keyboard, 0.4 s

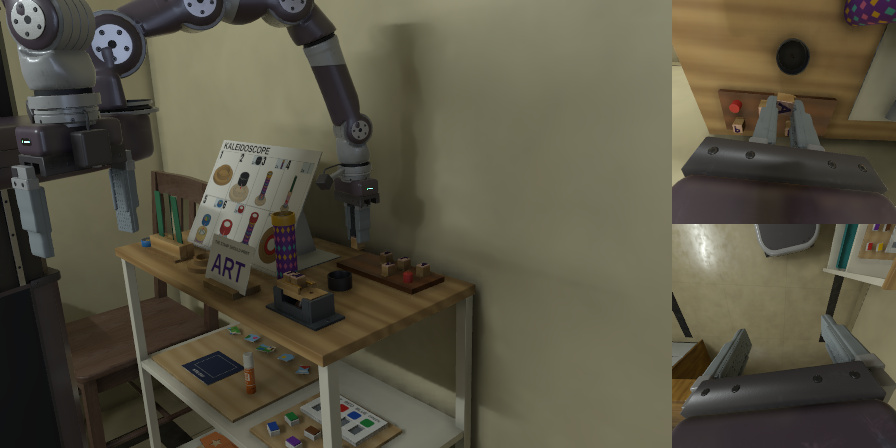R -287 169 622, 0 100 0, 58 0 82, 94. L 30 352 1172, 1 100 1, -55 0 83, 21. Base. Camera 459, -1 27 96, 100 5 0

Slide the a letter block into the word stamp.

L> a32 r7 s60 e28 x21
